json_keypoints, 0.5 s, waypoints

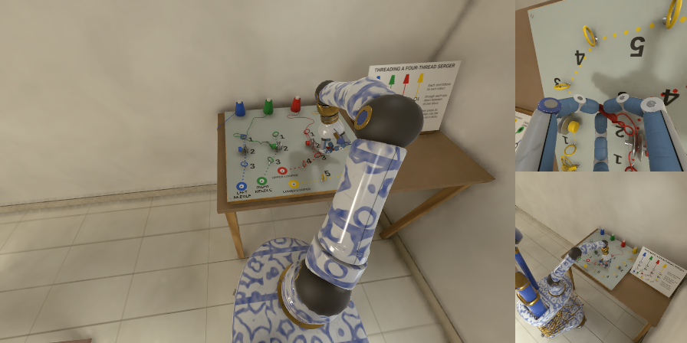R 524 -227 824, -12 -33 -93, 48 80 -35, 10, tips 0 -12 132, 11 6 132, -12 7 132. Base. Head -6 51. Camera 15 143 1366, 62 -7 -78, -11 -99 0
{"arm": {"points": [537.8, -186.5, 935.8, 516.3, -238.7, 828.8, 530.8, -214.6, 818.3], "thumb": [0.0, -12.3, 131.9], "index": [11.3, 5.8, 131.9], "middle": [-12.2, 6.7, 131.6]}, "base": [0.0, 0.0, 0.000], "head": [-0.113, 0.897]}

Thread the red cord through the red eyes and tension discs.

{"arm": {"points": [543.0, -187.7, 914.2, 534.2, -253.1, 813.0, 538.7, -228.1, 800.4], "thumb": [0.0, -12.5, 131.7], "index": [10.4, 5.6, 131.4], "middle": [-11.1, 6.5, 131.1]}, "base": [-0.2, 0.0, 0.000], "head": [-0.111, 0.897]}
